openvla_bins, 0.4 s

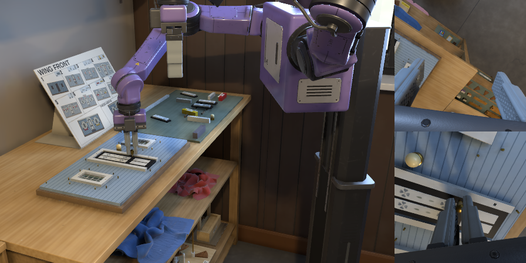R -200 55 1324, 1 93 37, 99 -6 14, 10. L -46 -137 893, 1 93 37, 6 37 -93, 94. Base. Camera 600, -1 -93 -37

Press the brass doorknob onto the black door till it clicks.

128 130 130 128 128 128 0 128 128 128 128 128 128 255 128 128 128
